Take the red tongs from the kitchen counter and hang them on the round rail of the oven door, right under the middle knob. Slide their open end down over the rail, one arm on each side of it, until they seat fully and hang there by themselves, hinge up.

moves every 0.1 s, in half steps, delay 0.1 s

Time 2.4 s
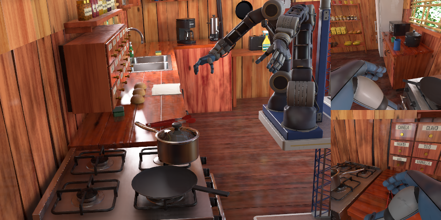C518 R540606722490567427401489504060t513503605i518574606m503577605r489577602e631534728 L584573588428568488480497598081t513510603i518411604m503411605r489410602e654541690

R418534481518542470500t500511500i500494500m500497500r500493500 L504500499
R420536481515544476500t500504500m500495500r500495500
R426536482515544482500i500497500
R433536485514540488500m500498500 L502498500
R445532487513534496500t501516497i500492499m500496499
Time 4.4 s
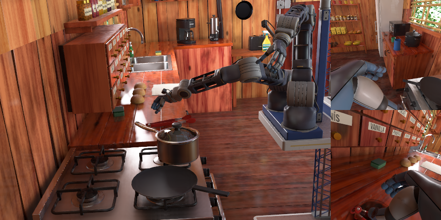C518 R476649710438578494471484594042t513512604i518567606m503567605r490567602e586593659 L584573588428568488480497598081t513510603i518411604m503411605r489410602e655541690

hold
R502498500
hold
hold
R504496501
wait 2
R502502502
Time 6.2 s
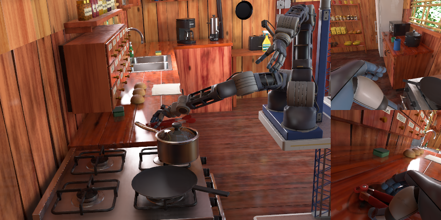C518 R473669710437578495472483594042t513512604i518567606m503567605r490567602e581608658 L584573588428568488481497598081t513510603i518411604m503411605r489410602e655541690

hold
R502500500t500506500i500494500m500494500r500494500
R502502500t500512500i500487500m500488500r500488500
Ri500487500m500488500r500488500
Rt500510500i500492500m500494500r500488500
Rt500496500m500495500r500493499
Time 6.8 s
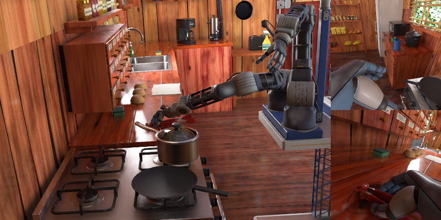C518 R473669710437577495472483594022t513521605i518556606m503556606r490560603e581609658 L584573588428568488481497598081t513510603i518411604m503411605r489410602e655541690

Rt500504498i500495498m500499499r499491499
R502504498t501510497i500492497m500497498
R502502498t501517495i500491497r499494500
R504494499495498505500t501515496
R504482499492498511500i499492498m500497499
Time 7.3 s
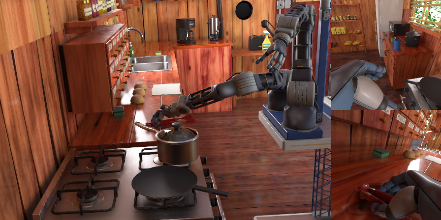C518 R473668710437577495471483594020t513522604i518554605m503555605r489555603e581609658 L584573588428568488481497598081t513510603i518411604m503411605r489410602e655541690

R504462501489498519500r500497499
R504444501487496524500t500509498i499494498m500498500
R506434503486496526500t501509498m500499500r501497499
R506428503484496528500t501510498r501498499
R504422503484496530500t501512497i500493498
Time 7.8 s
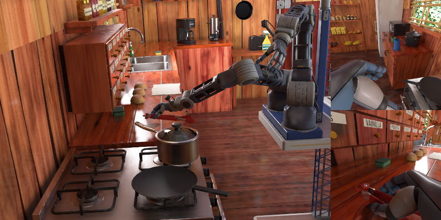C518 R473655710423561485471487595020t513522604i517553605m503554605r489553603e582596661 L584573588428568488481497598081t513510603i518411604m503411605r489410602e655541690

R504418503484496530500t501514496m500498499
R504416503482498528500t501515496
R502412500485498524500i500492498m500497499
R502412500487498519500
R504416503488498515500e522454519
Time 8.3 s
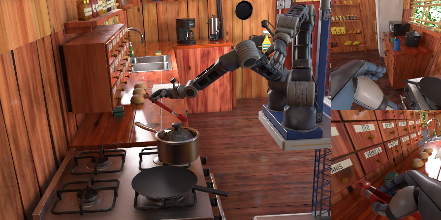C518 R473632710410537475471494596018t512523604i518553605m503554605r490554603e586577670 L584573588428568488481497598081t513510603i518411604m503411605r489410602e655541690

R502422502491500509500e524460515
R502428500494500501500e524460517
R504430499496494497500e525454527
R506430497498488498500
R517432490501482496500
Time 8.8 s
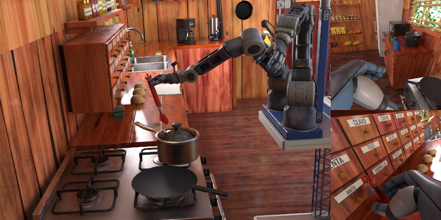C518 R473612710410531470468500595017t513523604i518553605m503554605r490554603e592564675 L584573588428568488481497598081t513510603i518411604m503411605r489410602e655541690

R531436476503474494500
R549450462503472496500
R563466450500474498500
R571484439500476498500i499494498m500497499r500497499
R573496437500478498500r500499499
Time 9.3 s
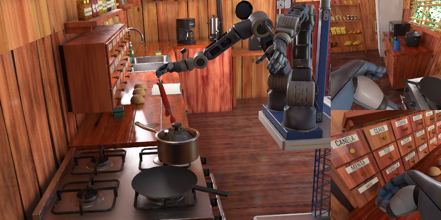C518 R485599700420534451448500585001t514535601i518546603m503551604r490551602e606547691 L584573588428568488481497598081t513510603i518411604m503411605r489410602e655541690

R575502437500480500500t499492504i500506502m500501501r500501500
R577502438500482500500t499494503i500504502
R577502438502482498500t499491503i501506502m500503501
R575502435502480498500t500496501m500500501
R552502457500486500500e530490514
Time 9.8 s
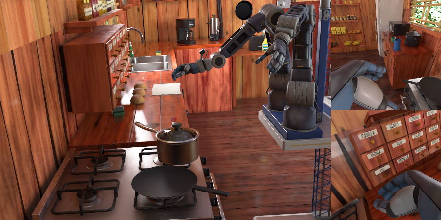C518 R506600682431536437433499574011t512528604i518551605m503552605r490552602e621539698 L584573588428568488480497598081t513510603i518411604m503411605r489410602e655541690

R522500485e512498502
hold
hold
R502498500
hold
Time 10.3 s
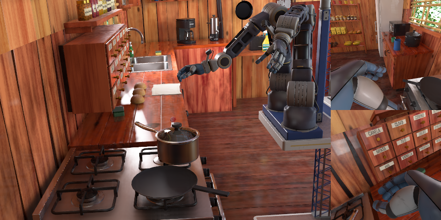C518 R511600678433535434430499571013t513527604i518552605m503552605r490552602e625537700 L584573588428568488481497598081t513510603i518411604m503411605r489410602e655541690

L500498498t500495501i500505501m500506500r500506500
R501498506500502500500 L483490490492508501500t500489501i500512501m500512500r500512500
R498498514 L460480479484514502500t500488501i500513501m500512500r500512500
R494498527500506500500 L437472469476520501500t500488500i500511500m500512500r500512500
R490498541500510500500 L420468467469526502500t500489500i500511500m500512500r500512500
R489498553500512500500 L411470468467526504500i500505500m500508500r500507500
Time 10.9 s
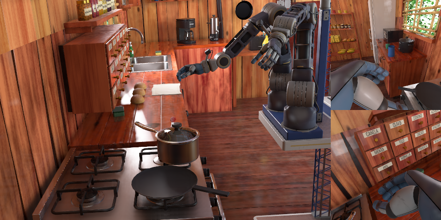C518 R510600681432535436432500573013t513527604i518552605m503551605r490552602e624537700 L575569584426567488490508599061t513498605i518425606m503423605r489423602e654538683

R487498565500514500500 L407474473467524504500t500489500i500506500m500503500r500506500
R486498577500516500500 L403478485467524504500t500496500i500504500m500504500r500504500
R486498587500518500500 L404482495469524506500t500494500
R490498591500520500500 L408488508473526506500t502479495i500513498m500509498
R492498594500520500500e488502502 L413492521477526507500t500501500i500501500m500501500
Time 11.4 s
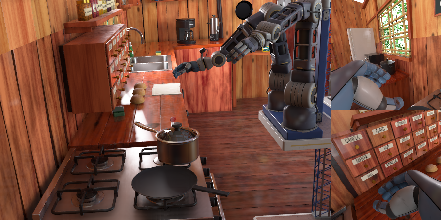C518 R505600700423536446442500582013t513527604i518552605m503551605r490552602e621537703 L548563578421560486513537592041t513487605i518434606m503433605r490433602e649533662

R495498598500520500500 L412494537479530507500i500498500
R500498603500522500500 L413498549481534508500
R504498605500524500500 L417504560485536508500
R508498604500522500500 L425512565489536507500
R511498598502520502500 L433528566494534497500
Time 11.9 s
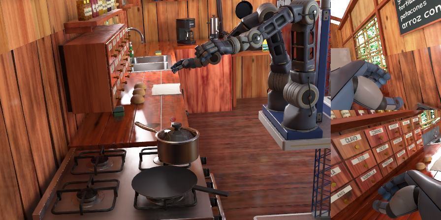C518 R504600728414536463460500592013t513527604i518552605m503551605r490552602e618538705 L523562589416554500535555576040t513487605i518435605m503434605r490434602e639533650

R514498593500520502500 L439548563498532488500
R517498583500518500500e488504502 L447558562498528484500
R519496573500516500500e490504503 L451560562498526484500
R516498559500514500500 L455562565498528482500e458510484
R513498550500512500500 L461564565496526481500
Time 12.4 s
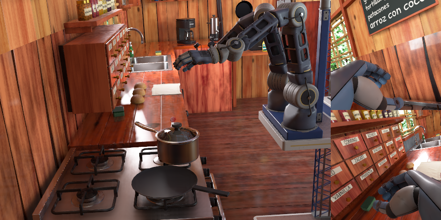C518 R507600753409535478477499597013t513527604i518552605m503551605r490552602e615538708 L507575607424562521560552560041t513487605i518434605m503434605r490434602e625535648

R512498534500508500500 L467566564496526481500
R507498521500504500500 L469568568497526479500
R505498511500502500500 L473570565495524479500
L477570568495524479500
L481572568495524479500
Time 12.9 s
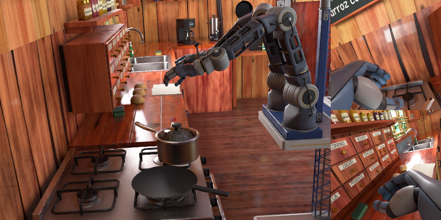C518 R509600761408535484483500599013t513527604i518552605m503551605r490552602e614538710 L497595626445576535582540541041t513487605i518434605m503434605r490434602e614538645

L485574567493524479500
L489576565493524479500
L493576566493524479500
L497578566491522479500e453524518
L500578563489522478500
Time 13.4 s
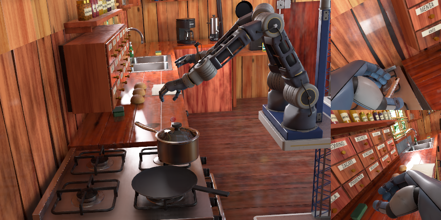C518 R509600762408535484483500599013t513527604i518552605m503551605r490552602e614538710 L494617645471587540595524518041t513487605i518434605m503434605r490434602e601544645

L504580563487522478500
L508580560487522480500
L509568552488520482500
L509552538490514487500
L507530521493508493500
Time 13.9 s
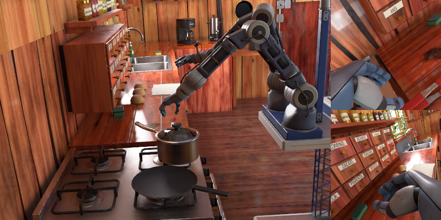C518 R509600762408535484483500599013t513527604i518552605m503551605r490552602e614538710 L495639661496594533600505496041t513487605i518434605m503434605r490434602e589551651

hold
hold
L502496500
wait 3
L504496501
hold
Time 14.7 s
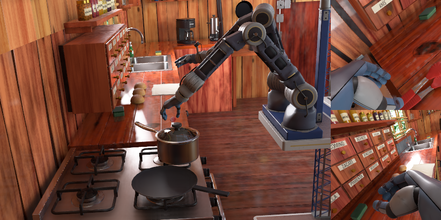C518 R509600762408535484483500599013t513527604i518552605m503551605r490552602e614538710 L496643663500596530600502493041t513487605i518434605m503434605r490434602e587552653

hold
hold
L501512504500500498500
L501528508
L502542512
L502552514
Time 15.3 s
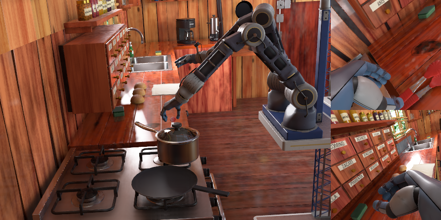C518 R509600762408535484483500599013t513527604i518552605m503551605r490552602e614538710 L496646665501595530600501493041t513487605i518434605m503434605r490434602e586553653

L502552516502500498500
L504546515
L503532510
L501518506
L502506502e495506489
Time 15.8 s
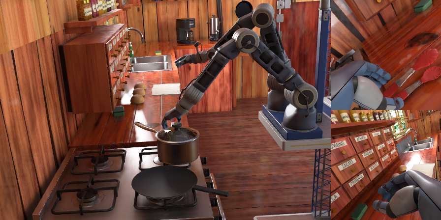C518 R509600762408535484483500599013t513527604i518552605m503551605r490552602e614538710 L497659668502595531600500493041t513487605i518434605m503434605r490434602e580559651

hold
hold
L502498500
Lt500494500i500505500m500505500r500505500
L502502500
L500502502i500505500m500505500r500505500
